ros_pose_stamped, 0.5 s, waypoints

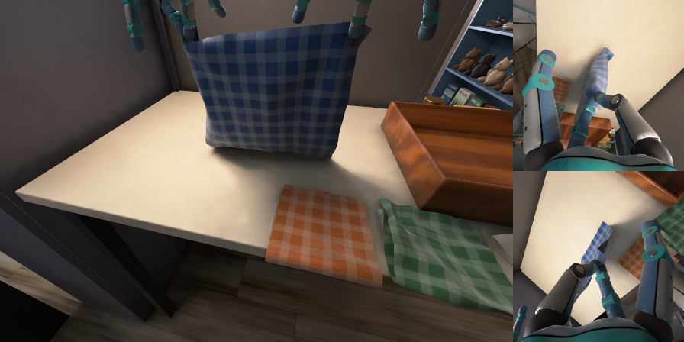R 490 -25 259, 37 0 -93, -91 19 -37, 0, tips 0 -5 124, 76 0 122, 0 3 127, -76 0 122. L 488 217 248, 13 -12 -98, 40 92 -6, 0, tips 0 0 122, 75 0 122, 0 -8 126, -83 0 119. Base. Head 14 40. Camera 159 21 280, 74 19 -65, 25 -97 0
right_pose: {position: {x: 0.4901, y: -0.0247, z: 0.2587}, orientation: {x: -0.625, y: 0.757, z: -0.120, w: 0.148}}
right_gripper: {position: 0.0000}
right_thumb: {thumb_x: 0.0000, thumb_y: -0.0045, thumb_z: 0.1244}
right_index: {index_x: 0.0755, index_y: 0.0000, index_z: 0.1221}
right_middle: {middle_x: 0.0000, middle_y: 0.0031, middle_z: 0.1265}
right_ring: {ring_x: -0.0758, ring_y: 0.0000, ring_z: 0.1218}
left_pose: {position: {x: 0.4876, y: 0.2166, z: 0.2485}, orientation: {x: 0.200, y: 0.976, z: -0.046, w: 0.074}}
left_gripper: {position: 0.0000}
left_thumb: {thumb_x: 0.0000, thumb_y: -0.0004, thumb_z: 0.1223}
left_index: {index_x: 0.0752, index_y: 0.0000, index_z: 0.1221}
left_middle: {middle_x: 0.0000, middle_y: -0.0079, middle_z: 0.1263}
left_ring: {ring_x: -0.0831, ring_y: 0.0000, ring_z: 0.1188}
base: {forward: 0.0000, left: 0.0000, turn_left: 0.000}
head: {pan: 0.248, tilt: 0.701}

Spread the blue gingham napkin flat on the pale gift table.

right_pose: {position: {x: 0.4866, y: -0.0213, z: 0.2973}, orientation: {x: -0.614, y: 0.766, z: -0.118, w: 0.151}}
right_thumb: {thumb_x: 0.0000, thumb_y: 0.0129, thumb_z: 0.1140}
right_middle: {middle_x: 0.0000, middle_y: -0.0248, middle_z: 0.1095}
right_ring: {ring_x: -0.0758, ring_y: 0.0000, ring_z: 0.1219}
left_pose: {position: {x: 0.4847, y: 0.2143, z: 0.2669}, orientation: {x: 0.264, y: 0.952, z: -0.104, w: 0.118}}
left_thumb: {thumb_x: 0.0000, thumb_y: -0.0138, thumb_z: 0.1135}
left_index: {index_x: 0.0758, index_y: 0.0000, index_z: 0.1218}
left_middle: {middle_x: 0.0000, middle_y: 0.0186, middle_z: 0.1087}
left_ring: {ring_x: -0.0846, ring_y: 0.0000, ring_z: 0.1174}
base: {forward: -0.0006, left: 0.0000, turn_left: 0.000}
head: {pan: 0.248, tilt: 0.699}
